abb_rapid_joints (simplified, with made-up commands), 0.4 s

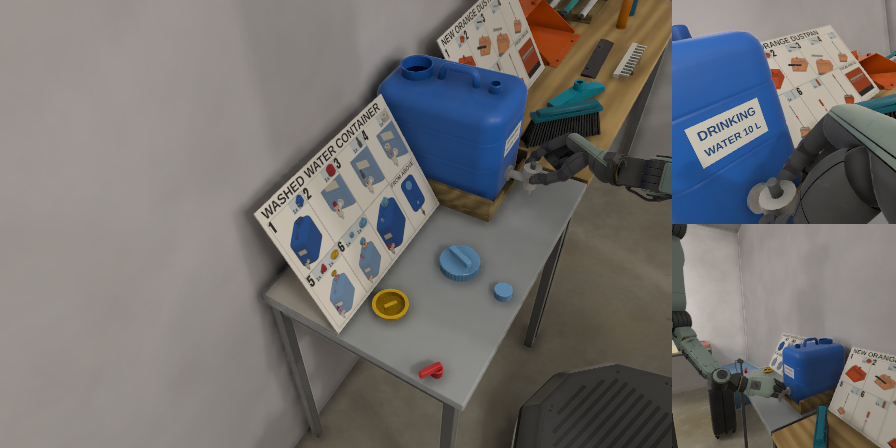R joints 39 -10 63 103 -38 -64, 489 -94 95, 64 52 -57, 71 -68 17, 20, tips 20 28 148, 21 80 150, 8 54 75, -13 52 67. Torso joints 834. Camera -21 787 935, 59 -38 -71, -62 -77 -10
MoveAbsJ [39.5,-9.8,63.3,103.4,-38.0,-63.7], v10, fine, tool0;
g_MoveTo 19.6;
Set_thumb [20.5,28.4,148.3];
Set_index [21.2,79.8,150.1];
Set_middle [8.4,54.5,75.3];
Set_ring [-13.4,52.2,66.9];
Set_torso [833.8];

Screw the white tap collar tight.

MoveAbsJ [39.6,-9.9,63.6,103.5,-38.2,-63.9], v10, fine, tool0;
g_MoveTo 5.3;
Set_thumb [21.0,37.9,146.8];
Set_index [22.2,70.3,148.1];
Set_middle [8.5,54.5,75.2];
Set_ring [-13.4,52.3,66.8];
